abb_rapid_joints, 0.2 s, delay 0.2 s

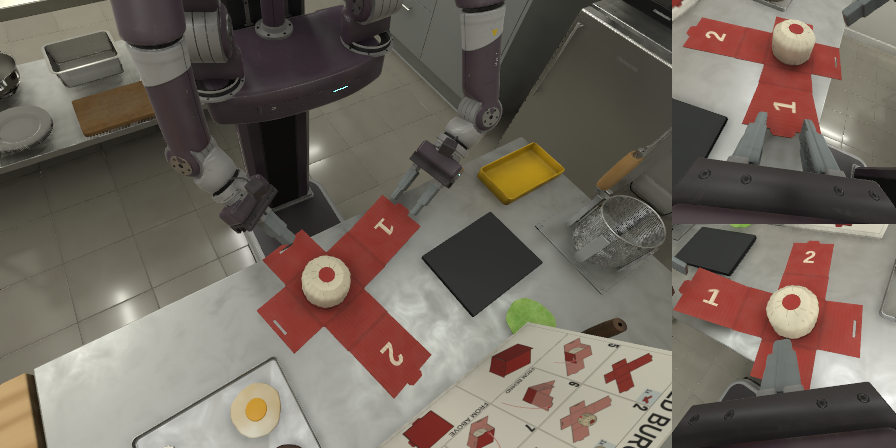R joints 23 11 45 116 111 42 10, 419 -190 101, 56 44 -70, 62 -79 0, 0. L joints 8 11 66 77 -105 -50 -144, 446 75 88, 20 -72 -67, -96 -28 1, 43. Torso joints 733. Base. Camera 744 -300 714, -43 29 -85, 47 88 6
T_ROB_R: MoveAbsJ [23.1,10.7,45.4,116.0,111.5,42.0,10.3], vmax, fine, tool0;
T_ROB_R: g_MoveTo 0.0;
T_ROB_L: MoveAbsJ [7.8,11.0,65.5,77.2,-105.4,-50.2,-144.3], vmax, fine, tool0;
T_ROB_L: g_MoveTo 42.6;
Set_torso [732.6];
Set_base [0.0,0.0,0.0];

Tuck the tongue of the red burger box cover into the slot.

T_ROB_L: MoveAbsJ [6.6,12.6,66.5,75.7,-103.4,-49.3,-145.6], vmax, fine, tool0;
Set_base [0.0,0.1,0.0];
